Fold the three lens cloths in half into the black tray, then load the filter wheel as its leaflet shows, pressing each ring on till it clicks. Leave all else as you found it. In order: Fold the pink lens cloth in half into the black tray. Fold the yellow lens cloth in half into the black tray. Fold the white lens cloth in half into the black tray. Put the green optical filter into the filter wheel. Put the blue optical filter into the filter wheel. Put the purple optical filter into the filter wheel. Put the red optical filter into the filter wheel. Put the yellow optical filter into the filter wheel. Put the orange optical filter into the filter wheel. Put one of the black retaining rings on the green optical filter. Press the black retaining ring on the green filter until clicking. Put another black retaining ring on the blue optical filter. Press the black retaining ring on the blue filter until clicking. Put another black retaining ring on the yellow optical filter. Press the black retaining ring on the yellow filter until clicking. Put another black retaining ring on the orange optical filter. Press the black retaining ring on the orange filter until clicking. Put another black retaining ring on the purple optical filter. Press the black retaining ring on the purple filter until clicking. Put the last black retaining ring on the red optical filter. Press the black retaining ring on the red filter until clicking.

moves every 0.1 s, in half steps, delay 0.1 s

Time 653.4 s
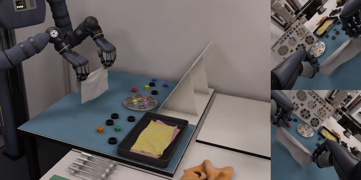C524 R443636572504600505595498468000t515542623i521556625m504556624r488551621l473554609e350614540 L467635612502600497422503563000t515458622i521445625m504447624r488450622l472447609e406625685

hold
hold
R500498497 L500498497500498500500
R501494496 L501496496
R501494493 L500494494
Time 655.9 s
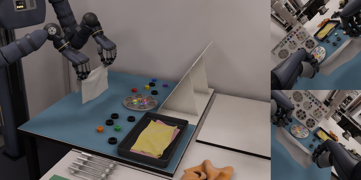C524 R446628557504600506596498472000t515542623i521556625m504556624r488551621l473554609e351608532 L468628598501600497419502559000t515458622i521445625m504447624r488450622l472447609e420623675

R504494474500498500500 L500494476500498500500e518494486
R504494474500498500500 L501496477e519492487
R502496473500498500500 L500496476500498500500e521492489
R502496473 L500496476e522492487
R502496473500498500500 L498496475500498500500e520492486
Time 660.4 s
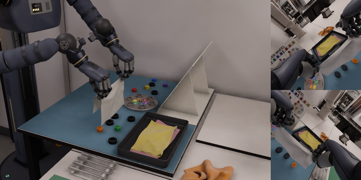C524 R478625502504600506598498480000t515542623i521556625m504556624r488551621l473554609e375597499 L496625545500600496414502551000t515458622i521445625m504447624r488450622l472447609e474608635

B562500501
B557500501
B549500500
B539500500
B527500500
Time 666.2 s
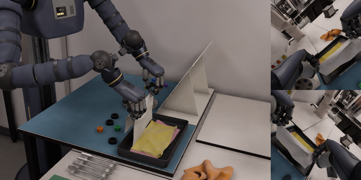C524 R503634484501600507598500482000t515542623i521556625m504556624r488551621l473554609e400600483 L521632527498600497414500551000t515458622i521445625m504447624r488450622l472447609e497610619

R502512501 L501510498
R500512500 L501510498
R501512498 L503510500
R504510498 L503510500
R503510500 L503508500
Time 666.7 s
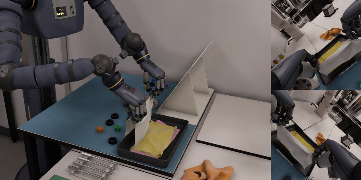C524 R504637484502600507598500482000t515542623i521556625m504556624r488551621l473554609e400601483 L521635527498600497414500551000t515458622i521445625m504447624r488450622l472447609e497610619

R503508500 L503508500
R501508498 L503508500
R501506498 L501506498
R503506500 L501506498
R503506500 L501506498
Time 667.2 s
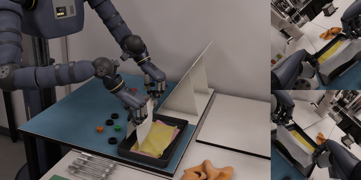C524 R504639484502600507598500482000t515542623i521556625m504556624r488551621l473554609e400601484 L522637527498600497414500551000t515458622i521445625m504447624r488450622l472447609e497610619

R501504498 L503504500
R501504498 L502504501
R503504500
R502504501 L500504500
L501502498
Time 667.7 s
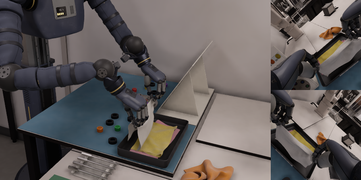C524 R505641484502600507598500482000t515542623i521556625m504556624r488551621l473554609e401601484 L522638527498600497414500551000t515458622i521445625m504447624r488450622l472447609e496611619

R500502500
hold
hold
hold
hold
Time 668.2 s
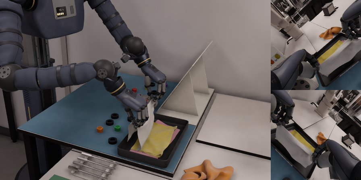C524 R505641484502600506598500482000t515542623i521556625m504556624r488551621l473554609e401601485 L523638527498600497414500551000t515458622i521445625m504447624r488450622l472447609e496611619

hold
hold
hold
L502500501
hold
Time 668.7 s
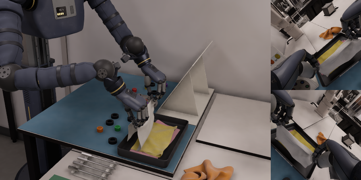C524 R505641484502600506598500482000t515542623i521556625m504556624r488551621l473554609e401601485 L523638527498600497414500551000t515458622i521445625m504447624r488450622l472447609e496611619

hold
hold
hold
hold
R500502500 L500500500
L501502498
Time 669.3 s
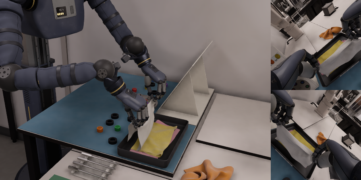C524 R505641484502600506598500482000t515542623i521556625m504556624r488551621l473554609e401601485 L523638527498600497414500551000t515458622i521445625m504447624r488450622l472447609e496611619

R500504500
R503504500 L501502498
R503504500 L501502498
R503504500 L503504500
R503506500 L503504500
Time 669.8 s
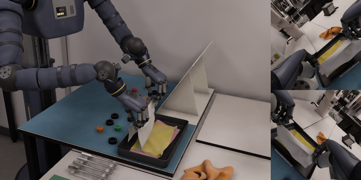C524 R505642483502600506598500482000t515542623i521556625m504556624r488551621l473554609e401602485 L523639526498600497414500551000t515458622i521445625m504447624r488450622l472447609e496611619

R503506500 L504504498
R503506500 L504504498
R504508498 L504504498
R505508497 L507506498
R505508497 L507506498
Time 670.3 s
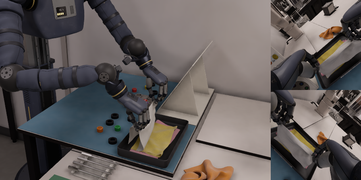C524 R507644483501600507598500482000t515542623i521556625m504556624r488551621l473554609e402602486 L525640526498600497414500551000t515458622i521445625m504447624r488450622l472447609e496610619

R505508497502500501500 L507506498
R507510498 L507506495502500501500
R508510497 L508508497
R508510497500500503500 L508508497
R508508497 L508510497
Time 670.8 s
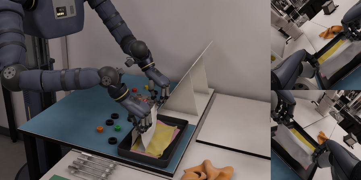C524 R509647482500600507598502482000t515542623i521556625m504556624r488551621l473554609e405602486 L527643525497600498414499551000t515458622i521445625m504447624r488450622l472447609e497610618

R510506498 L508508497499500502500
R508506497 L508508497500500503500
R508508497 L508508497
R507508498 L508508497
R507506498502500501500 L507508498
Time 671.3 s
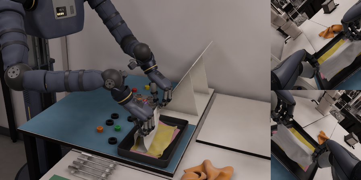C524 R511649481499600507598502482000t515542623i521556625m504556624r488551621l473554609e407602487 L529645524496600498414498551000t515458622i521445625m504447624r488450622l472447609e497610617

R505504497 L507506498
R505504497 L505506497
R505504497 L505506497
R504504498 L504504498
R504502498 L504504498502500501500
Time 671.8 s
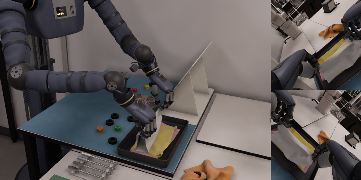C524 R512650481499600508598503482000t515542623i521556625m504556624r488551621l473554609e409602488 L530647523496600498414497551000t515458622i521445625m504447624r488450622l472447609e497609616

R504502498 L504504498
L503504500
R501502498 L503504500
R501502498
R503502500 L503502500
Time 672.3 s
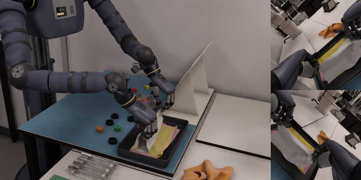C524 R513651480499600508598503482000t515542623i521556625m504556624r488551621l473554609e410602488 L531648523495600499414497551000t515458622i521445625m504447624r488450622l472447609e497609616

hold
hold
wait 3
R500500500500500503500
R501502498 L501502498
R503502500 L503504500
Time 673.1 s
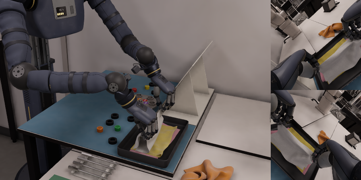C524 R513651480498600508598504482000t515542623i521556625m504556624r488551621l473554609e411601488 L532648523495600499414497551000t515458622i521445625m504447624r488450622l472447609e497609615

R503502500 L503504500
R503502500 L503502500499500502500
R504502498 L504502498
R504502498 L504504498
R504504498 L504506498
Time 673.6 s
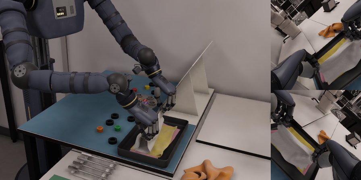C524 R514652480498600508598504482000t515542623i521556625m504556624r488551621l473554609e412601488 L533649523495600498414496551000t515458622i521445625m504447624r488450622l472447609e497609615

R504504498 L504506498
R507504498 L505506497502500501500
R507504498 L505506497
R507506498502502501500 L505506497
R507506495 L507508498
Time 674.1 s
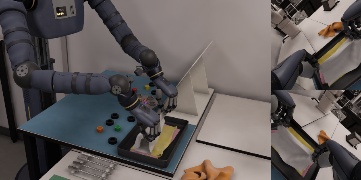C524 R516653479497600509598504481000t515542623i521556625m504556624r488551621l473554609e414601489 L534651522494600499414495551000t515458622i521445625m504447624r488450622l472447609e497608614

R508506497 L508508497
R508508497 L508508497
R510508498 L508508497
R508508497 L508510497502500501500
R508506497500500503500 L508510497
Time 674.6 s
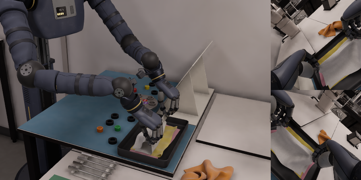C524 R518655478497600509598505481000t515542623i521556625m504556624r488551621l473554609e417600490 L536653521493600499414495551000t515458622i521445625m504447624r488450622l472447609e497608613

R510506495 L508510497
R511506496 L508510497499500502500
R508508497 L508510497
R508508497 L507510498
R508508497 L507510498502500501500
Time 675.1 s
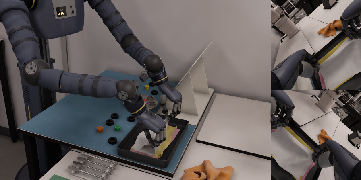C524 R520657477496599509598506481000t515542623i521556625m504556624r488551621l473554609e421599492 L538656520492600499414494551000t515458622i521445625m504447624r488450622l472447609e498607611

R508508497502500501500 L508508497
R508506497 L508508497
R507506498 L507506498
R505506497 L507506498
R505504497499500502500 L505506497499500502500
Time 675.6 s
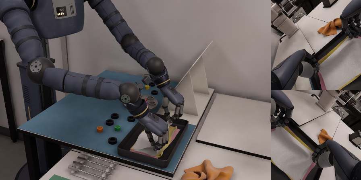C524 R523659476495599510598507481000t515542623i521556625m504556624r488551621l473554609e424598493 L540658519492600500415493551000t515458622i521445625m504447624r488450622l472447609e498606609

R505504497 L504506498
R504504498 L504504498502500501500
R504506498502500501500 L504504498
R504504498 L504504498
R503502500 L503504500
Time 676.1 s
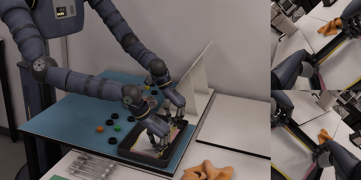C524 R524660476494599510598508481000t515542623i521556625m504556624r488551621l473554609e427597494 L541660519491600500415492551000t515458622i521445625m504447624r488450622l472447609e498605608

R503502500 L503502500
R503502500 L501502498
R503502500 L501502498
hold
hold
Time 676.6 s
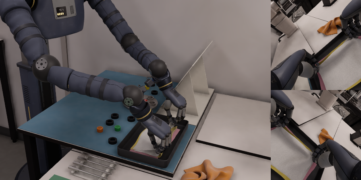C524 R524661476494599510598508481000t515542623i521556625m504556624r488551621l473554609e428596495 L542660519491600500415492551000t515458622i521445625m504447624r488450622l472447609e498605607

hold
R500500500 L500500500
hold
R501502498 L503502500
R501502498498500499500 L504502498498500499500
R503502500498500496500 L504504498
R503504500 L504506498498500496500
R501504498500500497500 L505506497
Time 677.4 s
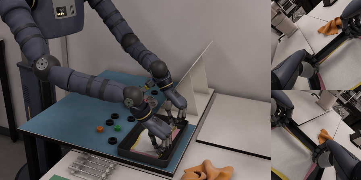C524 R525662475495599509598506481000t515542623i521556625m504556624r488551621l473554609e428597495 L543661518492600500415493551000t515458622i521445625m504447624r488450622l472447609e498605607

R501504498498500496500 L504506498498500496500
R501504498 L504506498
R503502500498500499500 L503506500
R503502500 L504504498498500499500
R502502501498500499500
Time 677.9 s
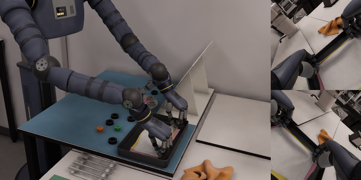C524 R526662475497600508598504481000t515542623i521556625m504556624r488551621l473554609e428597495 L544663518494600498414496552000t515458622i521445625m504447624r488450622l472447609e497605607

hold
hold
hold
Rt501505498i500495498r500501500l500501500 Lt501496499i499504499r500499500l500499500
R500498500t500499500i500500499m500503501r500505501l499505500 Lt500502500i500499500m500496501r500494500l500495500
Rt500491501i500505500m500506501r500509500l500508500 L500498500t500509501i500495500m500492501r500489500l500492500
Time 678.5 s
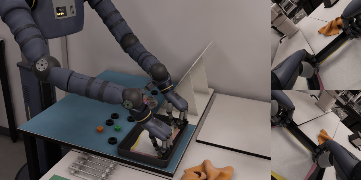C524 R526663475498600508598504481000t515542623i521556625m504556624r488552621l473554609e428597495 L545663518495600498414496552000t515458623i521444625m504446624r488449622l472447609e497605607

R498496499t500489502i500506501m500507501r500508500l500508500 Lt500511502i500493501m500492502r500489500l501493500
Rr500507500l500507500 L500496500i500494501m500495501l500492500
R500498500m500502500 Ll500495500e507496501
R500498500 L500496500
hold
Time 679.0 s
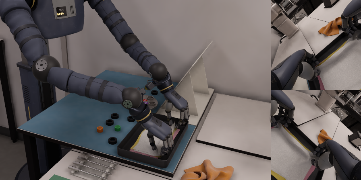C524 R526662475498600508598504481016t515532625i521562626m504563625r488563622l472565609e428597495 L545662518495600498414496552016t515469624i521437626m504438626r488437622l472435609e498605607

R500498500 L500498500
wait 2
R500498500 L500498500
R500496500 L500496500
R500494500 L500494500
R500494500 L501492498
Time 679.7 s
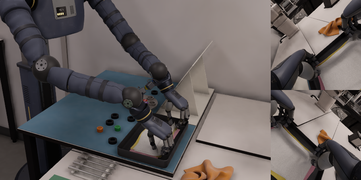C524 R526661475498600508598504481016t515531625i521562626m504563625r488563622l472565609e428597495 L545662518495600498414496552016t515469625i521437626m504438626r488437622l472435609e498605607

R500494500 L501492498
R500494500 L500492500
R500492500 L499492502
R500490500 L499490502
R500488500 L499490502
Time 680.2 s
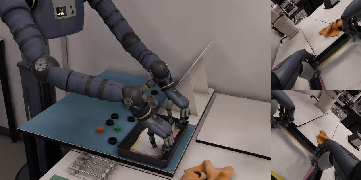C524 R526660475498600508598504481016t515531625i521562626m504563625r488563622l472565609e427597494 L545659517495600498414496552016t515469625i521437626m504438626r488437622l472435609e499604607

R500488500 L500488500
R500486500 L499486502
R499486502 L499486502
R497484503 L496486502501500498500
R496484502501500498500 L496484502
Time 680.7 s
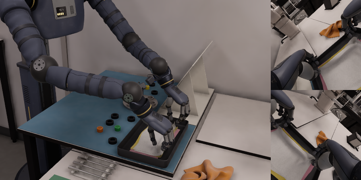C524 R526656475498600508598504481016t515531625i521562626m504563625r488563622l472565609e426597493 L544656518495600498414496552016t515469625i521437626m504438626r488437622l472435609e499604608

R494484500 L495484503
R492484503 L492484503498500499500
R490484505498498499500 L489484504
R490484505 L488482505
R489484504 L488482505
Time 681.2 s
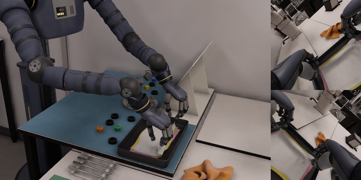C524 R524652476499600507598502482016t515531625i521562626m504563625r488563622l472565609e422598491 L542652518496600498414498551016t515469625i521437626m504438626r488437622l472435609e500605610

R489484504 L488484505
R490484505 L489486506500500497500
R490484505500500497500 L489486506
R488486505 L488488505
R488486505 L488486505
